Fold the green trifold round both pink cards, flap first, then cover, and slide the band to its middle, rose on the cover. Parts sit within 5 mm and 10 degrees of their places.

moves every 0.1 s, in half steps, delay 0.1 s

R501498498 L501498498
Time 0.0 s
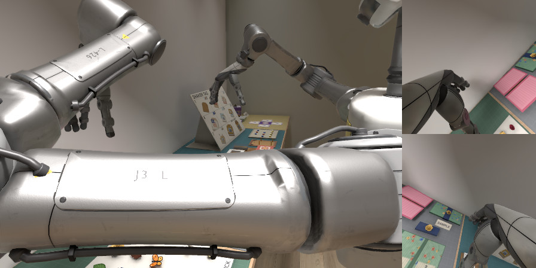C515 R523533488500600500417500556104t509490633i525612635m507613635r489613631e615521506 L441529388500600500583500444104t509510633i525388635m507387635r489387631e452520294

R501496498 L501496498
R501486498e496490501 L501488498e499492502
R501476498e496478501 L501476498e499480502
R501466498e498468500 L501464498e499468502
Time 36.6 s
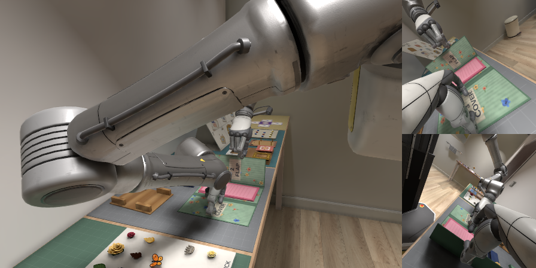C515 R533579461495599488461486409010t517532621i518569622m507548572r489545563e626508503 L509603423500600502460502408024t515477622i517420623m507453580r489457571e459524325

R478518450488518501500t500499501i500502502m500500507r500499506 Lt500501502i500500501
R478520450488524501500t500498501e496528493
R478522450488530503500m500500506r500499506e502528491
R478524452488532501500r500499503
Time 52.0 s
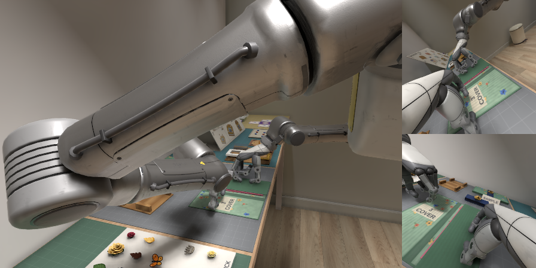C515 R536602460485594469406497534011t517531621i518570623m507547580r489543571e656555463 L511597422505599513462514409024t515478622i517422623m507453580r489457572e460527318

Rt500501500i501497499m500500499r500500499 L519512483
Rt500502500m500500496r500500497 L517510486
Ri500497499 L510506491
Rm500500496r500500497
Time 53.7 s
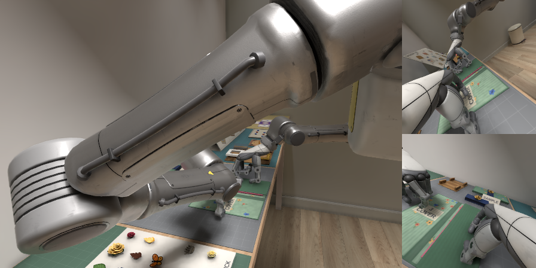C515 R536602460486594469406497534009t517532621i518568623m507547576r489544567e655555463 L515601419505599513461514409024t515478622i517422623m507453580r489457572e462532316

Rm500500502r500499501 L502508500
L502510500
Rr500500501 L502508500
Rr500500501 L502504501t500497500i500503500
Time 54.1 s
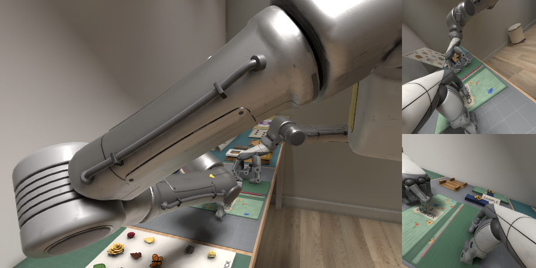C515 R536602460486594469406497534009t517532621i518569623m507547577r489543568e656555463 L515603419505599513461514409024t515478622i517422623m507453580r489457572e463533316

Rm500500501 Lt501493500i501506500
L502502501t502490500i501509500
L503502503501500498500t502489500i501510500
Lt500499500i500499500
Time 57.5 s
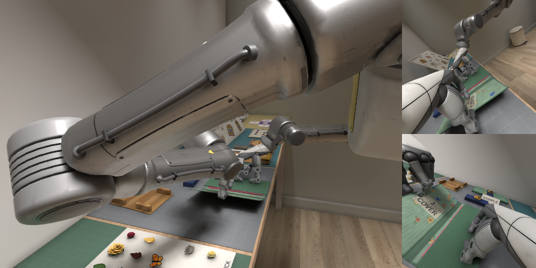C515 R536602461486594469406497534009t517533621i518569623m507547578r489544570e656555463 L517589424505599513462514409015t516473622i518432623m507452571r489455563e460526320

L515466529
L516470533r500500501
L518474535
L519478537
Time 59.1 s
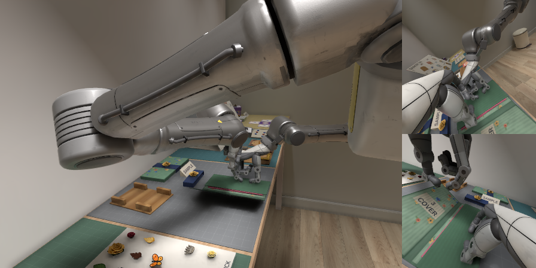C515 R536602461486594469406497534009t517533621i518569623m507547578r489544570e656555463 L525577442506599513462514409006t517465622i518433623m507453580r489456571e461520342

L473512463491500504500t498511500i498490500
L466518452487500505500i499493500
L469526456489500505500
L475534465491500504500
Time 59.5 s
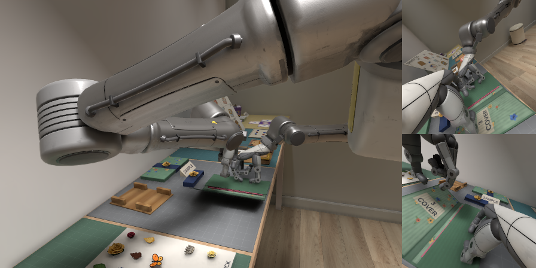C515 R536602461486594469406497534009t517533621i518569623m507547578r489544570e656555463 L520580435503600507461507408022t515476622i517423624m507453580r489456571e458517337

L486542477
L493544489
L499544496498500500500
L501546498
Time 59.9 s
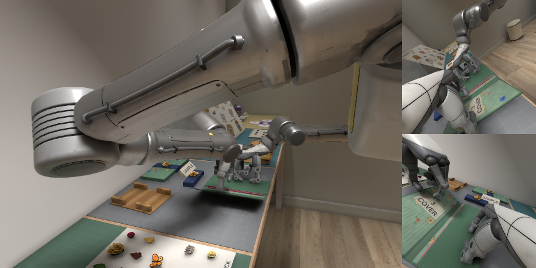C515 R536602461486594469406497534009t517533621i518569623m507547578r489544570e656555463 L516590430501600502461502408024t515477622i517422624m507453580r489456571e458519334

L502544500
L500544498
L500534498
L501524498
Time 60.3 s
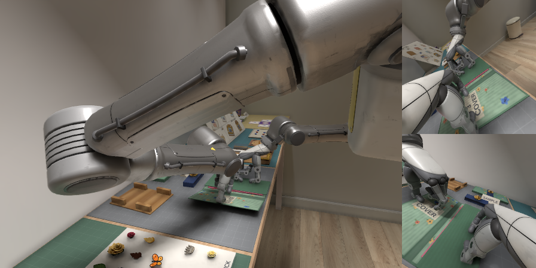C515 R536602461486594469406497534009t517533621i518569623m507547578r489544570e656555463 L516599430501600501461502408024t515477622i517422624m507453580r489456571e461525334

L500518498
R499506496500500502500 L500516498
R499500496502500508500 L501514498
R501492498503500512500 L501510498t500500501
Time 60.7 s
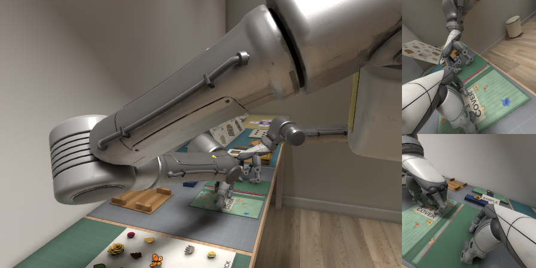C515 R536601461485594470406496534009t517532621i518569623m507547578r489544570e656555463 L516603430501600502461502408024t515477622i517422624m507453580r489456571e463529333

R501482498506496515500t500498501i500501500m500500502r500500501 L501510498i500499500
R502472500507490513500
R500466500506482509500
R498462500506476507500t500499500 Li500499501
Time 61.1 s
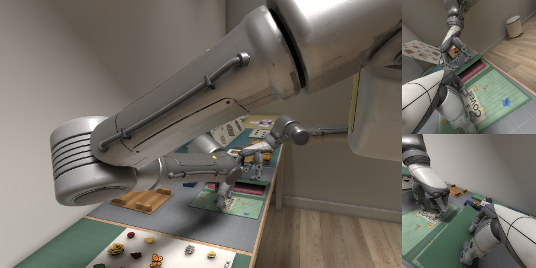C515 R536597461478593472405486529012t516531622i518571623m507547580r489544571e659554462 L516603430501600502461502408024t515478621i517422623m507453580r489456571e463529333

R496460499507474504500
R498458499507474503500 Lt500499502
R497458497507474503500
R498460499505474505500 Li500498501
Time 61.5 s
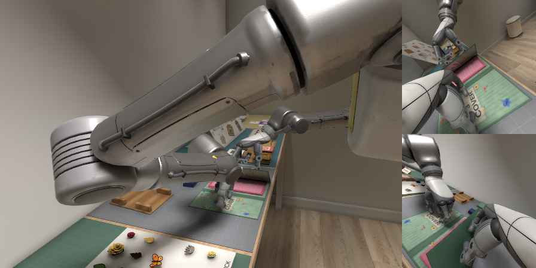C515 R536589461480594473402482509012t516530622i518571623m507547580r489544571e658543474 L516603430501600502461502408024t515478622i517422623m507453580r489456571e463529333

R500460498505472503500
R498460499507472503500t500498500i500502500
R495468497509468502500t499495500i499506500
R495478495509466502500t499492500i499508500 Li499498501
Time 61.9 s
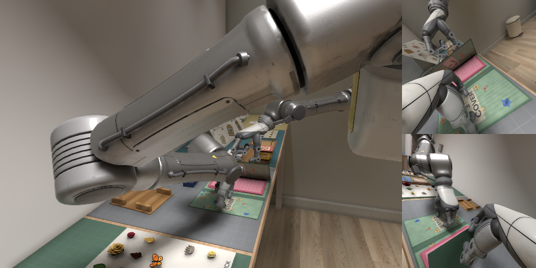C515 R535581461483595474403480488014t516529622i518572623m507547580r489544571e655529485 L516603430501600501461502408024t515478622i517422623m507453580r489456571e463529334

R495486495510464500500t499492500i499508500
R497494495512464499500
R497496495512464497500 Lt500499502i499497501
R496496493510464498500e458482522
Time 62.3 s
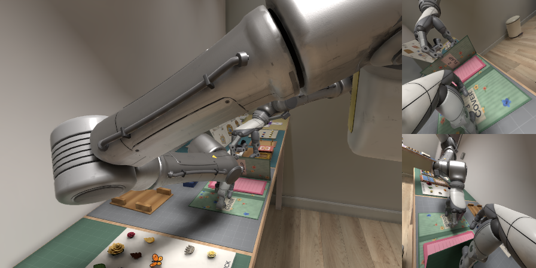C515 R535579460489597479409482462027t515521622i517581624m507547580r489544571e648517494 L516603430501600501461502408024t515478622i517422623m507453580r489456571e463529334

R494494493510464500500
R496496493512464499500 Li499497501
R496496493512464497500 Lt500499502i499497502
R496496493512464497500
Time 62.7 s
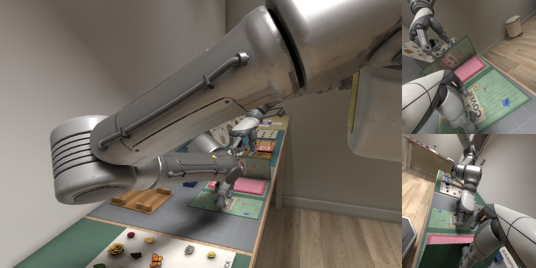C515 R534579459495599485423487438027t515520622i517581624m507547580r489544571e640513498 L516603430501600501461502408024t515477622i517421623m507453580r489456571e463529334

R494496493512464499500 L499510496
R494496493512464499500
R496498493512464497500 Lt500499502
R496498493512464497500
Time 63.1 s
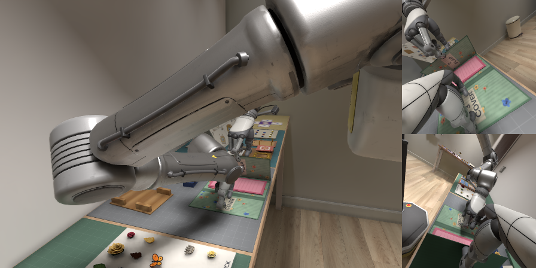C515 R533578458498600493442493419027t515520622i517581624m507547580r489544571e631513501 L516603430501600502461502408024t515477622i517421624m507453580r489456571e463529333

R496496493510468500500 Li500497501
R498496492508474498500
R499498496504486499500 Lt500500501i500498500
R500498498502496500500
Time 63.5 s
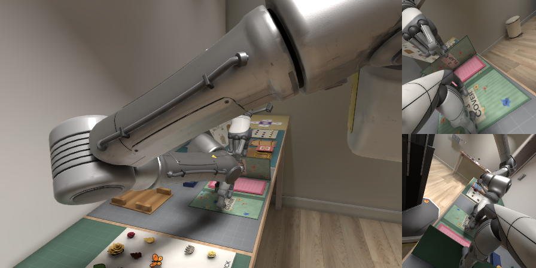C515 R533578457500600500461500408027t515520622i517581624m507547580r489544571e624513502 L516603430501600502461502408024t515476623i517421624m507453580r489456571e463529333

hold
hold
R498502511502500500500
R497506523506500499500
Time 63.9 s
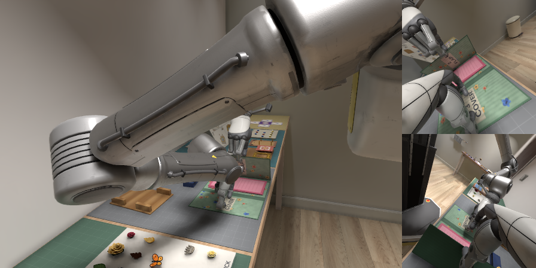C515 R533578458500600500461500408027t515520622i517581624m507547580r489544571e623513502 L516603430501600502461502408024t515477622i517421624m507453580r489456571e463529333

R495508538509500496500
R497510548511500495500 Lt500501501i499499500
R506512552509500496500
R516510552509500496500
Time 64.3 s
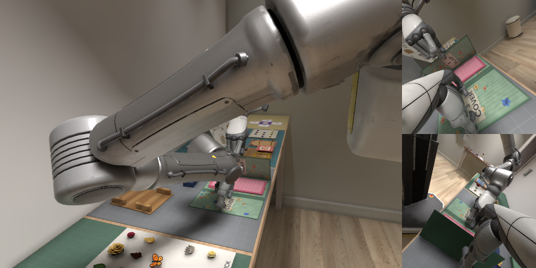C515 R532580467503600506462507408027t515520622i517581624m507547580r489544571e622513502 L516603430501600502461502408024t515477622i517421623m507453580r489456571e463529333

R523504554509500496500
R523500554507500496500
R523502554508500498500
R522506552510500498500 Lt500501502i500500501
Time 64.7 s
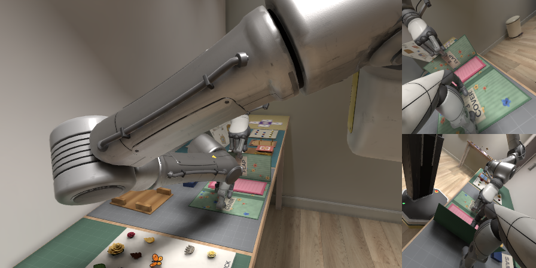C515 R537581479505599511462513408028t515520622i517581624m507547580r489544571e625509503 L516603430501600502461502408024t515477622i517421623m507453580r489456571e463529333

R524514550507500496500
R522524548507500496500
R521532544
R517538537506500499500
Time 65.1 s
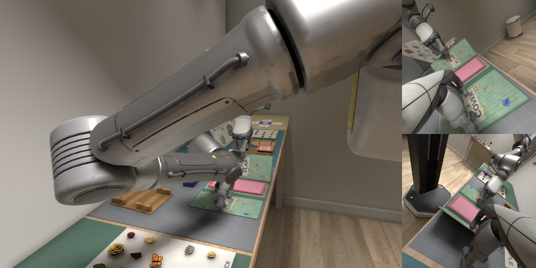C515 R541586490507598517462518409028t515520622i517581624m507547580r489544571e627508503 L516603430501600502461502408024t515477622i517421623m507453580r489456571e463529333

R512546526
R508550515
R500544500
R492536483
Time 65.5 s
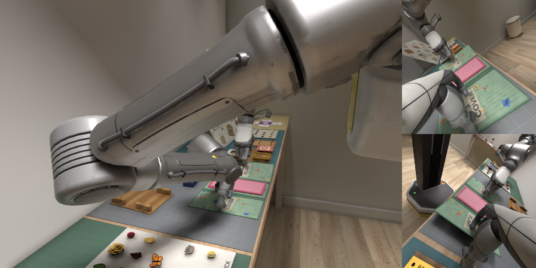C515 R544596496508598518462520410028t515520622i517581623m507547580r489544571e628511502 L516603430501600502461502408024t515477622i517421623m507453580r489456571e463529333

R489520470500500500500
R485506462496500501500e487510499
R484500459493500504500e487508499
R484500459491500504500
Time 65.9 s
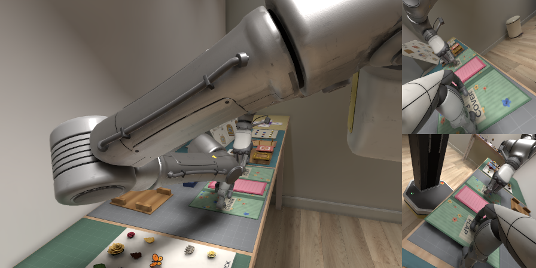C515 R541600490507598516462518409027t515520622i517581623m507547580r489544571e626515501 L516603430501600502461502408024t515477622i517421624m507453580r489456571e463529333

R485502462485500508500
R486502466479500509500
R486502466476500510500
R486502466478500509500
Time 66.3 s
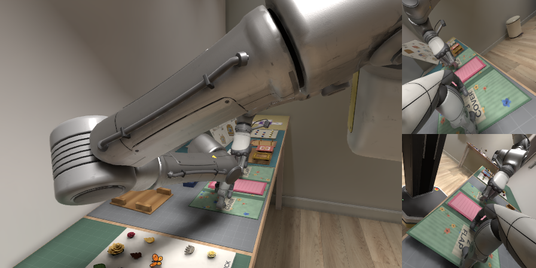C515 R538600481502600504462505408028t515520622i517581623m507547580r489544571e625518500 L516603430501600502461502408024t515477622i517421624m507453580r489456571e463529333

R487500470483500508500
R491500469487500505500
R491500471487502505500
R489500472487500505500
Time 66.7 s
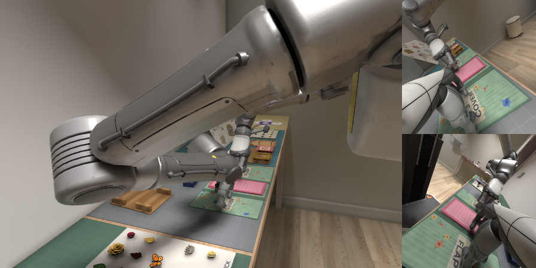C515 R535601474497600492462491408028t515520622i517581623m507547580r489544571e624522498 L516603430501600502461502408024t515477622i517421624m507453580r489456571e463529333

R489498472489500505500
R491498471489500505500
R492500475491500504500
R493502477493500504500
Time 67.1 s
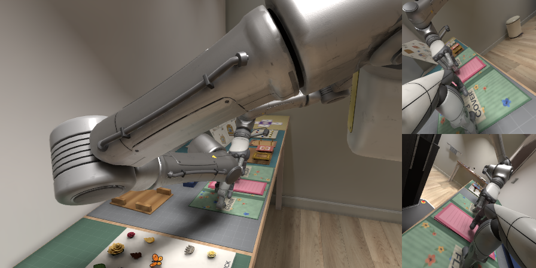C515 R533600469493598483462482409027t515520622i517581623m507547580r489544571e624525497 L516603430501600502461502408024t515477622i517421624m507453580r489456571e463529333

R494506483
R495508489
hold
hold
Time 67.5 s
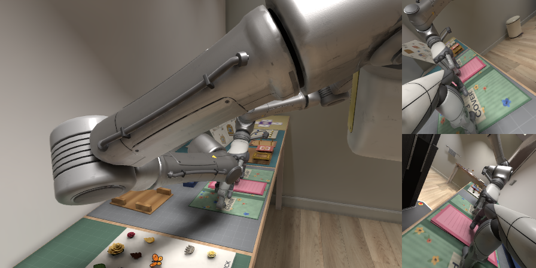C515 R532602466492598481462480410028t515520622i517581623m507547580r489544571e623528496 L516603430501600502461502408024t515477622i517421624m507453580r489456571e463529333

hold
R498500492
R495498489
R495498487 Lt500500502
R495498489
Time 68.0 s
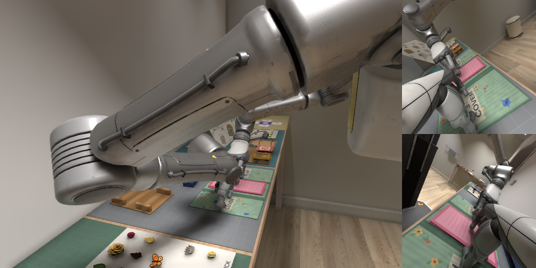C515 R531602465492598481462480410028t515520622i517581623m507547580r489544571e623528496 L516603430501600502461502408024t515477622i517421624m507453580r489456571e463529333

R496498491
R496498491
hold
hold
